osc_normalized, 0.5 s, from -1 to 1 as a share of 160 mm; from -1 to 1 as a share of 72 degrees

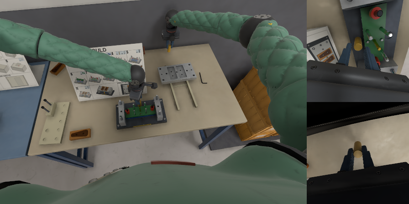R 985 -259 919, 0 0 -100, 3 -100 0, 21. L 568 1 937, 0 0 -100, -92 38 0, 32. Base. Head -9 60. Camera 137 -12 1655, 49 -8 -87, -15 -99 0

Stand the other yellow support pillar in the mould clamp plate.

[-0.284, 0.142, 0.562, 0.001, -0.004, 0.088, 1.00, -0.163, 0.426, 0.360, -0.003, 0.000, 0.068, 0.42, 0.000, 0.001, 0.001, 0.000, 0.000]
